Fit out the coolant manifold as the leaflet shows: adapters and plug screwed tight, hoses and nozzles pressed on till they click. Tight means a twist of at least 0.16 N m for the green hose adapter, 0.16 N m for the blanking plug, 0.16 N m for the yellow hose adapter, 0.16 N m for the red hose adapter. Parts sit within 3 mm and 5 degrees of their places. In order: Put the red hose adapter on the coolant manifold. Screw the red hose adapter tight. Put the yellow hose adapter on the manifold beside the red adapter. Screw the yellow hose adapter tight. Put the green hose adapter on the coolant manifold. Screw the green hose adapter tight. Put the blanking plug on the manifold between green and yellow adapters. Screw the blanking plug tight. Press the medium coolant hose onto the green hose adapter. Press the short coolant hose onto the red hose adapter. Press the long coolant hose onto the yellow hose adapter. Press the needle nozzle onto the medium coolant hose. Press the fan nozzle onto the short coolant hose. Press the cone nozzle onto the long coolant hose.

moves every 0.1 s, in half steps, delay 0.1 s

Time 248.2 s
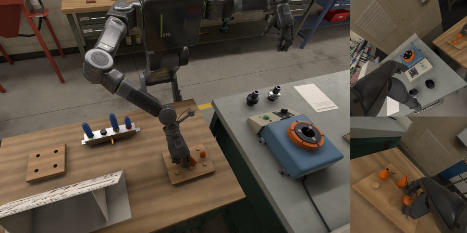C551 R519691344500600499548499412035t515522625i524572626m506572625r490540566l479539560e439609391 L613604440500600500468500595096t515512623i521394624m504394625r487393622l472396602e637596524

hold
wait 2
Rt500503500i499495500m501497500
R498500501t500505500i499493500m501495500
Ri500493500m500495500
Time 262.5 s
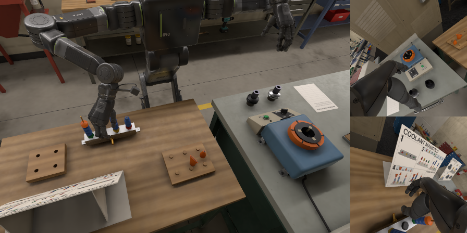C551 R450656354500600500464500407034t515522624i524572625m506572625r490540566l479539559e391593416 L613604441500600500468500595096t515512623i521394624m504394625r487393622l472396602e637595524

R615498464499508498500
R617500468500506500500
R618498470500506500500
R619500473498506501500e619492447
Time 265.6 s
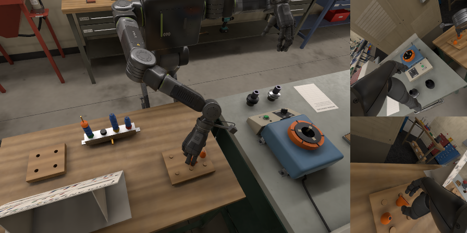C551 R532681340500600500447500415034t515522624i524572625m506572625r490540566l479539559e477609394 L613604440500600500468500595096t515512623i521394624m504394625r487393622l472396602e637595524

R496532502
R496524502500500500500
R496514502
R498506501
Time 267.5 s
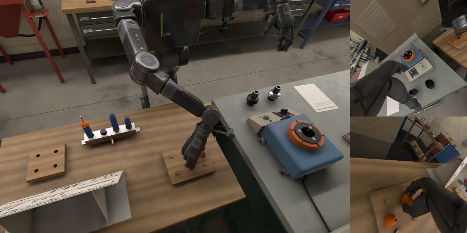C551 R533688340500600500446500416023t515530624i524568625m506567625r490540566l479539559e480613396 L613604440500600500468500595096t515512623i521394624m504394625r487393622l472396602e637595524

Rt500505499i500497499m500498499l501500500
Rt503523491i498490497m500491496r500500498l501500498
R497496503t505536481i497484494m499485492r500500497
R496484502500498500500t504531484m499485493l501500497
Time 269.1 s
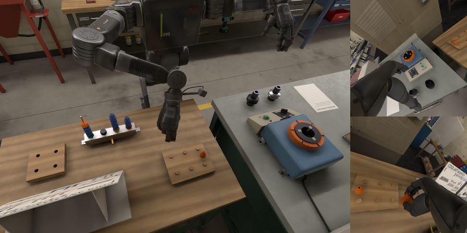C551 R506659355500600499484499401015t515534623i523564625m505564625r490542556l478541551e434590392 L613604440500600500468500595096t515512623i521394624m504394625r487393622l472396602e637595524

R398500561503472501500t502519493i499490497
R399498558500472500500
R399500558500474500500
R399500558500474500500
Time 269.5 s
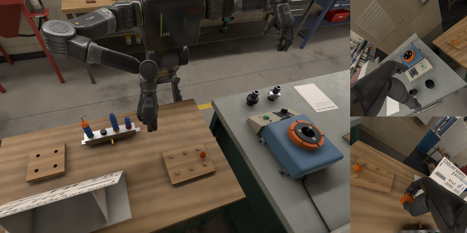C551 R486659366500600500503500400015t515534623i524564625m506564625r490542556l478542551e409590402 L613604441500600500468500595096t515512623i521394624m504394625r487393622l472396602e637595524

R401500559503472501500
R412500552502474499500
R422502546502478499500
R439510536500484500500
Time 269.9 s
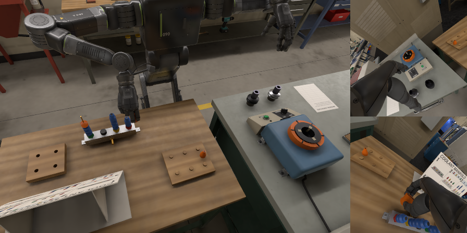C551 R467659377501600500521500402015t515534623i524564625m506564625r490542556l478542551e386595422 L613604441500600500468500595096t515512623i521394624m504394625r487393622l472396602e637595524

R460512524500488500500
R479512512501492502500
R492508501
hold
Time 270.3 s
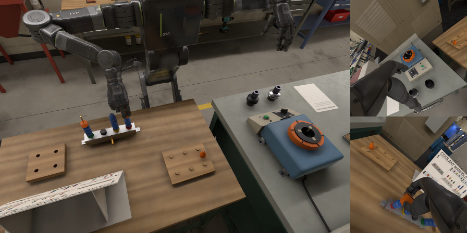C551 R458661383501600500530500405015t515534623i524564625m506564625r490542556l478542551e378599435 L613604441500600500468500595096t515512623i521394624m504394625r487393622l472396602e637595524

hold
hold
hold
hold
hold
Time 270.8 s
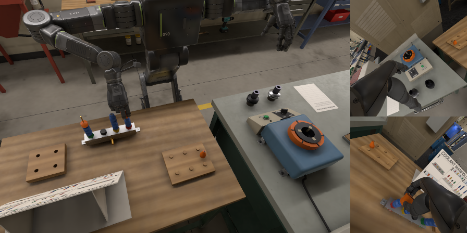C551 R457661382500600500531500405015t515534623i524564625m506564625r490542556l478542551e378599435 L613604441500600500468500595096t515512623i521394624m504394625r487393622l472396602e637595524

R504500498
hold
hold
R501500497
hold
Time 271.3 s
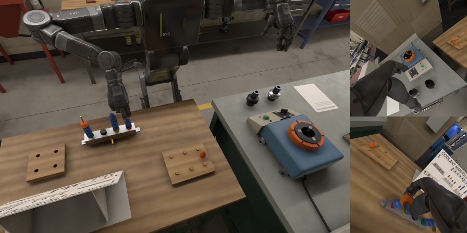C551 R458661382500600500531500405015t515534623i524564625m506564625r490542556l478542551e378599435 L613604441500600500468500595096t515512623i521394624m504394625r487393622l472396602e637595524

hold
R500500500497494499500
R499500503496490500500t503518493m500489495r500501500
R500500504494484501500
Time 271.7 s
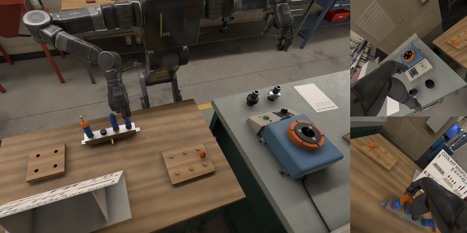C551 R458662382500600500532500405015t515534623i524564625m506564625r490542556l478542551e378599435 L613604441500600500468500595096t515512623i521394624m504394625r487393622l472396602e637595524

R500500504492480501500
R499502503494482501500
R499502503496488500500t503520493
R500508500
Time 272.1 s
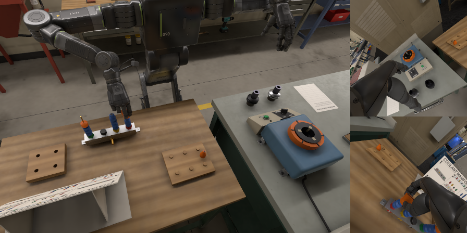C551 R458662383500600495542495410015t516534623i524564625m506564625r490543556l478542551e376600439 L613604441500600500468500595096t515512623i521394624m504394625r487393622l472396602e637595524

R500512500
R502516499
R502516499
R501516497t502519493
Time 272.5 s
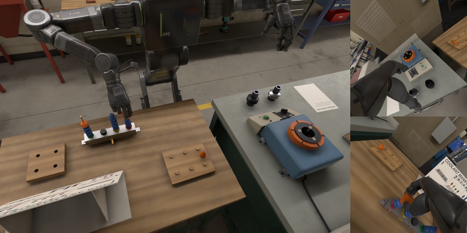C551 R458664383500600494545495411015t516534623i524564625m506564625r490543556l478542551e376600439 L613604441500600500468500595096t515512623i521394624m504394625r487393622l472396602e637595524

R499516498
R499518498
R499522498
R499528498
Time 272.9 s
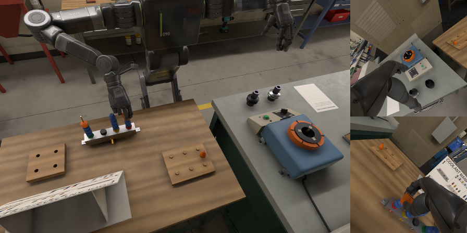C551 R458666383501600493545494411015t516534623i524564625m506564624r490543556l478542551e376600438 L613604441500600500468500595096t515512623i521394624m504394625r487393622l472396602e637595524

R499532498t503520492i498489496
R497532497t502522491
R497534497t503525490i498488496m500488496
R495534498t504530487i498486495m500486494
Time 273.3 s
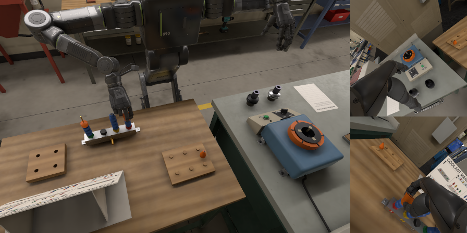C551 R459668383501600492545493411016t515533623i523563624m506564624r490543556l478542551e377600437 L613604441500600500468500595096t515512623i521394624m504394625r487393622l472396602e637595524

Rt505533485i498484494m500484493
hold
hold
hold
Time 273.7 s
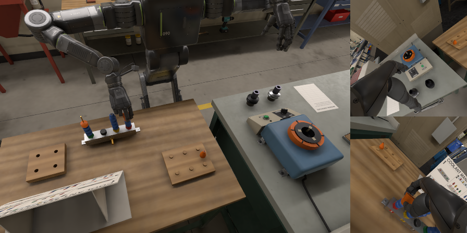C551 R459668383501600492545493411015t515534623i524563624m506565624r490543556l478542551e377600437 L613604441500600500468500595096t515512623i521394624m504394625r487393622l472396602e637595524

R497520497
R495510498
R497510497503498501500
R495510498502494499500t504531486i498485495m499484494
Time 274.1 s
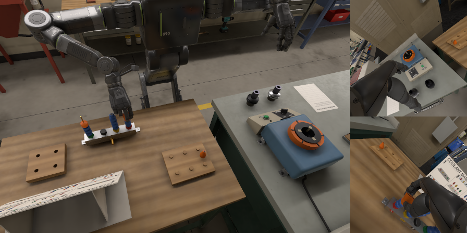C551 R458668383500600494545494411015t515534623i524563624m506565624r490543556l478542551e377600437 L613604441500600500468500595096t515512623i521394624m504394625r487393622l472396602e637595524

R495510498502490499500t504530487i498486495m499485494
R494510496502488499500t504528487
R494510496500490500500t503527489m500485494
R494512496500494500500t503526489i498487495m500486494
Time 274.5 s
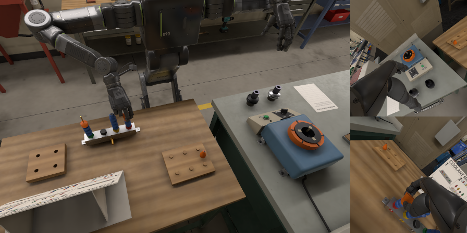C551 R458667383501600494550494414015t516534623i524564625m506564624r490543556l478542551e376601439 L613604441500600500468500595096t515512623i521394624m504394625r487393622l472396602e637595524

R494516496t502525490i498487496m499487495
R497522497503498501500m499487495
R497528497t501524490
R494534496t502524490i498488496
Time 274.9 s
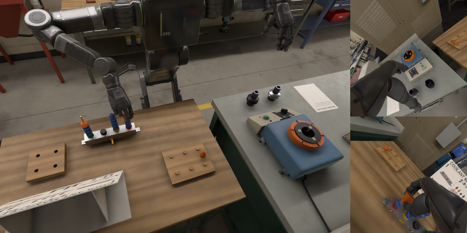C551 R458668383501600493552493415015t516534623i524564625m506564624r490543556l478542551e376601440 L613604441500600500468500595096t515512623i521394624m504394625r487393622l472396602e637595524

hold
Rt502528489i498486496m500486495
Rt503530487i498485495m500485494
Rt503531486i498484495
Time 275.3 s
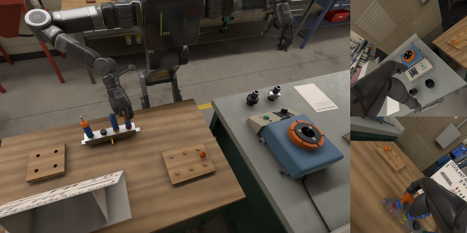C551 R458668383502600492553493415015t516534623i524564625m506564624r490543556l478542551e376601439 L613604441500600500468500595096t515512623i521394624m504394625r487393622l472396602e637595524

hold
Ri497485495
hold
R495528498t501516495i499492498m500492498
R493520499t501500500i501500500m500499500
R495512498t500499500i501501500m500501500
R495506498t500498500i500501500m500502500
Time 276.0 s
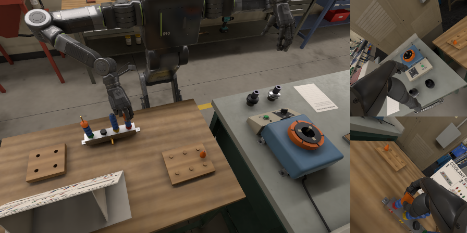C551 R458668383501600493553493415016t517533623i524564625m506564624r490543556l478542551e376601439 L613604441500600500468500595096t515512623i521394624m504394625r487393622l472396602e637595524

R495500498t499498500i500502500m500502500
R496498500t499498500i500503500m500503500
R497496499t498494501i499505500m500505501r500498503l500499503
Rt498493501i499505500r500497504
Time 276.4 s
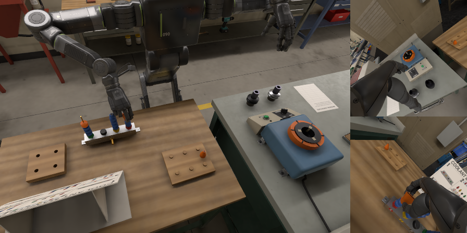C551 R457668383501600494552495415022t517530623i525567625m506567624r490543556l478542551e375601440 L613604441500600500468500595096t515512623i521394624m504394625r487393622l472396602e637595524

R501484497t499494501i499503500r500498506l501498506
R501462497l500499503
R505448498l500500503
R511450495500498500500r500500502l500500502
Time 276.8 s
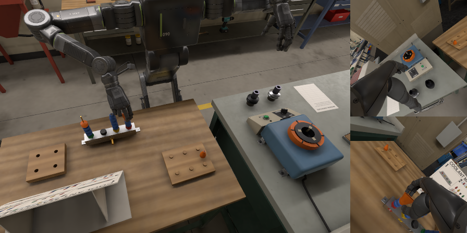C551 R457665383501600494552495415033t515523624i524572625m506571625r490540562l478540556e375601441 L613604441500600500468500595096t515512623i521394624m504394625r487393622l472396602e637595524

R529464487500494500500r500500502
R557476475501490502500r500500502
R585488465503488501500r500500502l501500501e551470399 Le500502500
R603494456503488501500r500500502e571466383
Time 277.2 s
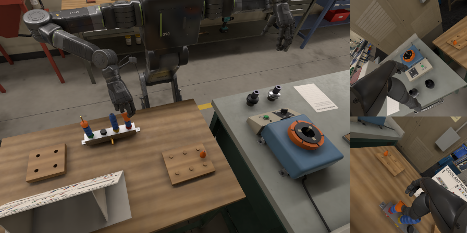C551 R463657381501600494555494417034t515523624i524572625m506571625r490540564l478540558e377599436 L613604441500600500468500595096t515512623i521394624m504394625r487393622l472396602e637595524

R608498452503486501500l501500501e581466387
R610500456502486499500e591472399
R609498456500486500500l500499501 Le500502500
R608498457500486500500
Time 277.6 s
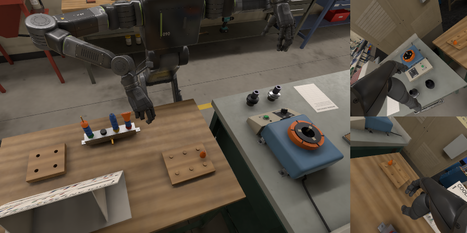C551 R483656373501600496563497422034t515523624i524572625m506571625r490540566l479540559e393592414 L613604440500600500468500595096t515512623i521394624m504394625r487393622l472396602e637595524

R609494456500484500500
R608500457502484499500
R608500457502486499500
R606502457502486499500
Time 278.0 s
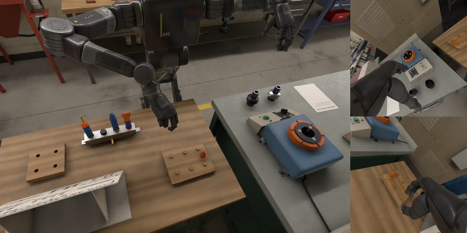C551 R505656364500600497571498429034t515523624i524572625m506571625r490540566l478539560e413588400 L613604441500600500468500595096t515512623i521394624m504394625r487393622l472396602e637595524

R606510457500486500500
R603520456499486498500
R600534458499484498500
R590552462502484499500
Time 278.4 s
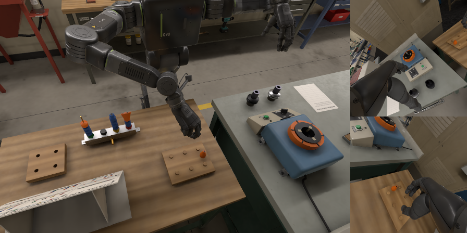C551 R527658356500600499577499436034t515523624i524572625m506571625r490540566l478539560e434590392 L613604441500600500468500595096t515512623i521394624m504394625r487393622l472396602e637595524

R574568469500486500500
R551580477499488498500
R527574486499490498500
R509560491499492498500
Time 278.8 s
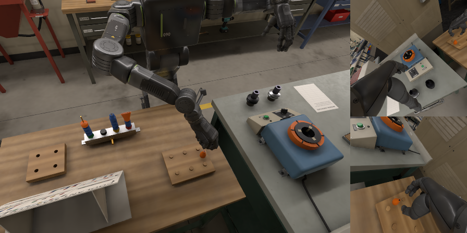C551 R543670351500600500583500444034t515523624i524572625m506571625r490540566l478539560e452599389 L613604440500600500468500595096t515512623i521394624m504394625r487393622l472396602e637595524

R500538496
R497524499500498500500
R498512501500498500500
hold
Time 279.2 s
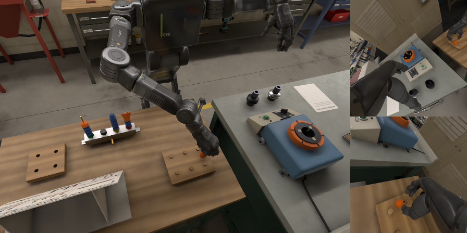C551 R545680349500600500585500447034t515523624i524572625m506571625r490540566l478539560e455606390 L613604440500600500468500595096t515512623i521394624m504394625r487393622l472396602e637595524

hold
hold
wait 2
R495498502
R493498503
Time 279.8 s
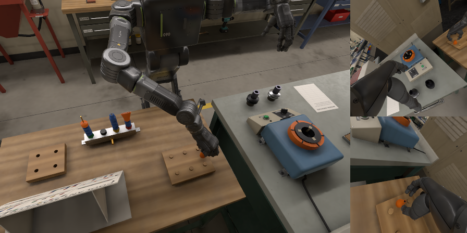C551 R545681349500600500585500448034t515523624i524572625m506571625r490540566l478539560e455606390 L613604440500600500468500595096t515512623i521394624m504394625r487393622l472396602e637595524

hold
hold
hold
R498502501
R498508501
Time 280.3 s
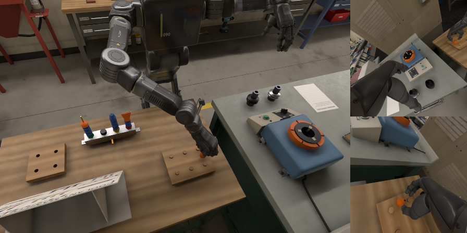C551 R544681350500600500585500448034t515523624i524572625m506571625r490540566l478539560e455606390 L613604440500600500468500595096t515512623i521394624m504394625r487393622l472396602e637595524

R496518502
R496526500
R497530499
R498530501
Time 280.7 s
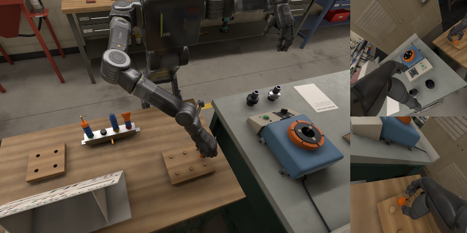C551 R544684349500600500585500448034t515523624i524572625m506571625r490540566l478539560e455608390 L613604440500600500468500595096t515512623i521394624m504394625r487393622l472396602e637595524

R498522501
R498516501
R498508501
hold
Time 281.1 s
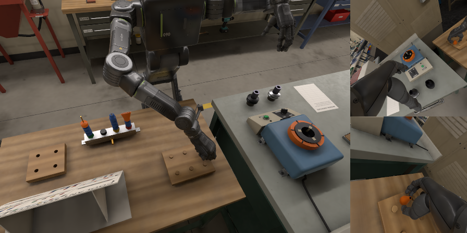C551 R544689349500600500585500448034t515523624i524572625m506571625r490540566l478539560e456611390 L613604440500600500468500595096t515512623i521394624m504394625r487393622l472396602e637595524

hold
hold
R499498503
R499498503500502500500
R500498504
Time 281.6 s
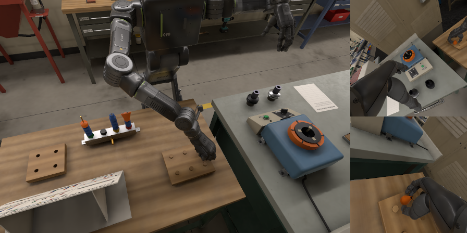C551 R544690349500600500585500448034t515523624i524572625m506571625r490540566l478539560e456612391 L613604440500600500468500595096t515512623i521394624m504394625r487393622l472396602e637595524

R500498504
R499498503498500501500
hold
hold
